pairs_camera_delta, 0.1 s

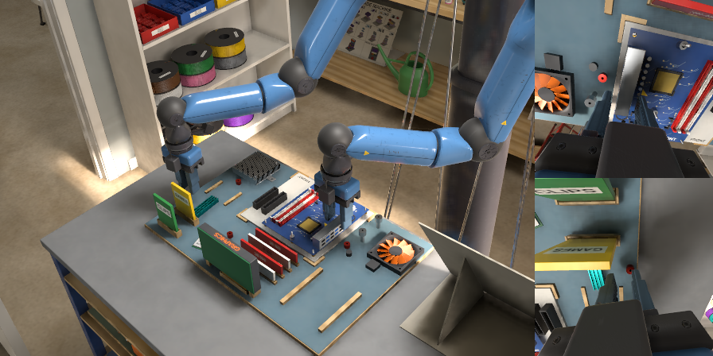R -200 20 1644, 10 78 62, -81 -30 51, 25. L 164 93 1488, 9 77 63, -71 -39 59, 38. Base. Camera 1088, -9 -77 -63

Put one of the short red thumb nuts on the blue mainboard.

R: position x=-7 y=+0 z=+11 rotation rx=+0.3 ry=-0.9 rz=-0.1 | L: position x=+18 y=-18 z=-23 rotation rx=+0.0 ry=+0.0 rz=-0.1 | base forward=+0 left=+0 turn_left=+0.0
